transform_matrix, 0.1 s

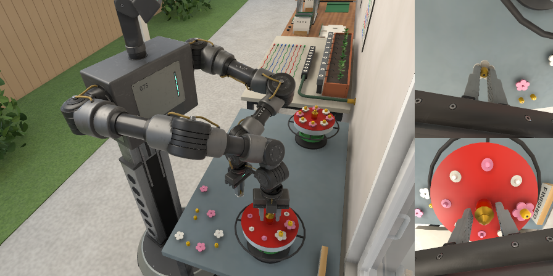R 590 -5 965, 0 0 -100, 82 57 0, 40. L 400 81 888, -1 0 -100, -9 -100 0, 14. Base. Camera 884 -544 1805, -56 55 -62, 75 65 -10
right matrix: -0.570 0.821 -0.003 0.590 0.821 0.570 0.001 -0.005 0.002 -0.002 -1.000 0.965; gripper: 0.040
left matrix: 0.996 -0.089 -0.005 0.400 -0.089 -0.996 -0.004 0.081 -0.005 0.004 -1.000 0.888; gripper: 0.014
base: 0.000 0.000 0.000

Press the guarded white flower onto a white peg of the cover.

right matrix: -0.532 0.847 -0.004 0.590 0.847 0.532 0.003 -0.004 0.004 -0.002 -1.000 0.965; gripper: 0.000
left matrix: 0.996 -0.089 -0.005 0.400 -0.089 -0.996 -0.004 0.081 -0.004 0.004 -1.000 0.888; gripper: 0.000
